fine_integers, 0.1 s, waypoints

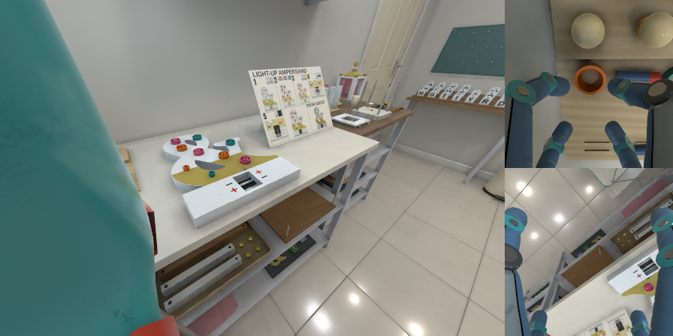R 350 47 383, 0 0 -100, 0 100 0, 126, tips 0 -73 123, 72 0 123, 0 72 123, -72 0 123. L -153 692 64, 0 1 -100, 73 68 0, 49, tips 0 31 123, 31 0 123, 0 -32 123, -31 0 123. Base. Head 52 34. Camera 130 69 319, 51 65 -57, 78 -62 0
35042,4736,38327,-2,-31404,-6,12610,0,-7257,12321,7237,0,12328,0,7238,12328,-7237,0,12328,-15267,69208,6362,-12570,-28727,-76,4934,0,3119,12280,3129,0,12274,0,-3155,12284,-3135,0,12288,0,0,0,8998,6004

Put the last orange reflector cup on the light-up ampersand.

35043,4743,38325,-1,-31407,-6,12610,0,-7253,12323,7235,0,12329,0,7235,12329,-7235,0,12329,-15253,69335,4208,-12570,-28732,-65,3761,0,2720,12230,2580,0,12174,0,-2607,12184,-2536,0,12188,1,0,0,8977,5974
